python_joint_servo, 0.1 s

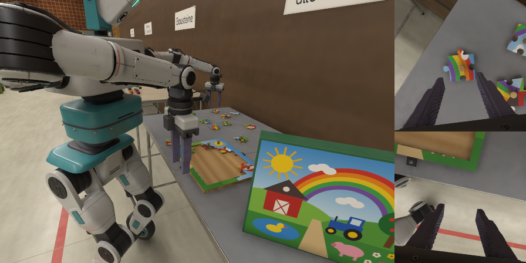R joints 104 28 -106 108 -82 77 25, 412 -90 128, 0 0 -100, 79 -62 0, 58. L joints 68 96 -88 55 95 -67 -129, 235 815 66, 0 20 -98, 100 1 0, 58. Torso joints 323. Base. Camera 639 -542 458, -33 85 -40, 92 38 4
right.servo_j([1.807, 0.497, -1.848, 1.884, -1.423, 1.351, 0.436])
right.gripper.move(0.058)
left.servo_j([1.184, 1.683, -1.544, 0.968, 1.651, -1.171, -2.257])
left.gripper.move(0.058)
torso.move(0.323)
base.move(0.000, 0.000, 0.000)

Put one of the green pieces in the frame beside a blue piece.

right.servo_j([1.806, 0.496, -1.848, 1.882, -1.422, 1.351, 0.435])
left.servo_j([1.172, 1.648, -1.569, 0.903, 1.682, -1.138, -2.290])
left.gripper.move(0.025)
